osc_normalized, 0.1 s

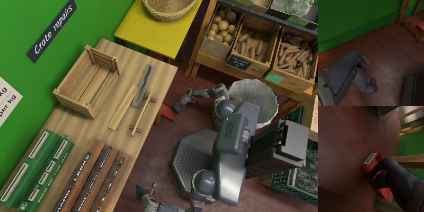R 367 -394 25, 46 -10 -88, 3 99 -10, 0, tips 15 40 124, 17 52 125, 7 51 124, -10 43 56, -22 42 51. L 340 321 347, -27 -34 -90, -96 3 27, 30, tips 16 -16 107, 16 -78 107, 6 -44 74, -10 -40 66, -22 -39 60. Camera 326 401 1883, 9 -38 -92, -93 -36 6

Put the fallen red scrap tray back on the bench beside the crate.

[-0.029, 0.000, 0.001, 0.001, 0.022, 0.001, 1.00, 0.000, 0.000, 0.000, 0.000, 0.000, 0.000, 0.000, 0.000, 0.000, 0.000, 0.000, 0.000, 0.000, 0.000, 0.000, 0.000, 0.000, 0.000, 0.000, 0.000, 0.000, 0.38, 0.000, 0.000, 0.000, 0.000, 0.000, 0.000, 0.000, 0.000, 0.000, 0.000, 0.000, 0.000, 0.000, 0.000, 0.000]
